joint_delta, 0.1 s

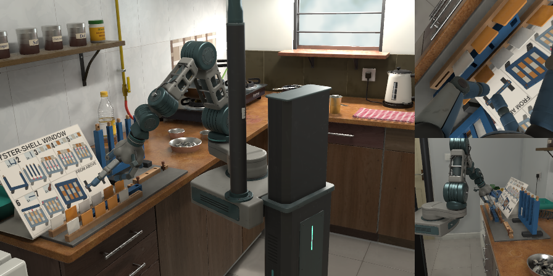R joints 11 -105 15 123 29 24 58, 354 354 937, 44 27 -86, 83 26 50, 13, tips 0 0 152, 126 0 136, 0 32 158, -127 0 135. Torso joints 587. Base. Camera -1015 1099 1548, 73 -62 -30, -66 -75 -4

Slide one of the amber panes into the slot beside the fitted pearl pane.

R439487551459527521561501i500500500m500500499r500500500 B500500500
